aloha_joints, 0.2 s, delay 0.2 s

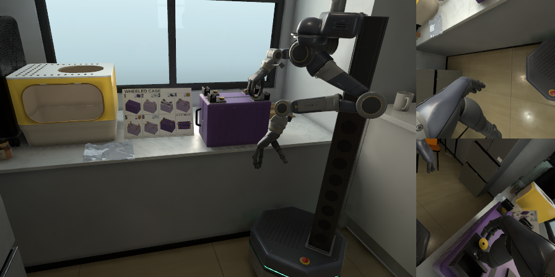R joints 67 75 -102 119 74 -51 -4, 383 -132 968, -1 -2 -100, 54 84 -2, 29, tips 15 26 124, 24 69 125, 6 69 125, -10 41 62, -22 40 57. L joints -13 -57 17 129 0 -63 -1, 127 305 812, -44 26 -86, -90 -4 44, 96, tips 15 12 123, 21 -106 124, 4 -106 125, -13 -107 122, -28 -104 102. Torso joints 638. Base. Camera -150 1357 1392, 44 -80 -41, -87 -50 3
[-0.228, -0.994, 0.299, 2.249, 0.001, -1.099, -0.021, 1.00, 0.015, 0.012, 0.123, 0.021, -0.106, 0.124, 0.004, -0.106, 0.125, -0.013, -0.107, 0.122, -0.028, -0.104, 0.102, 1.173, 1.316, -1.779, 2.083, 1.288, -0.892, -0.078, 0.30, 0.015, 0.026, 0.124, 0.024, 0.069, 0.125, 0.006, 0.069, 0.125, -0.010, 0.041, 0.062, -0.022, 0.040, 0.057, 0.638, 0.000, 0.000, 0.000]

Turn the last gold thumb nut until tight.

[-0.229, -0.995, 0.300, 2.251, 0.003, -1.101, -0.022, 1.00, 0.015, 0.012, 0.123, 0.021, -0.106, 0.124, 0.004, -0.106, 0.125, -0.013, -0.107, 0.122, -0.028, -0.104, 0.102, 1.026, 1.297, -1.673, 1.791, 1.824, -1.168, -1.059, 0.31, 0.015, 0.024, 0.124, 0.024, 0.069, 0.125, 0.006, 0.068, 0.125, -0.010, 0.041, 0.064, -0.022, 0.040, 0.058, 0.637, 0.000, 0.000, 0.000]
